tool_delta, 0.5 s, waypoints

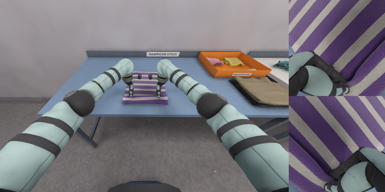R 94 464 441, -1 82 -57, 1 57 82, 0, tips 13 27 105, 18 41 105, 3 38 105. L -89 464 446, -1 82 -57, -2 -57 -82, 0, tips 14 -30 105, 18 -43 106, 3 -41 105. Base. Head 0 34. Camera 1295, 0 73 69, 100 0 0

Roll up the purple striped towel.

R500504500496500500500t506541476i496473483m502487491 L500496500504500500500t505460475i496528483m502513492 B500500500 E500499
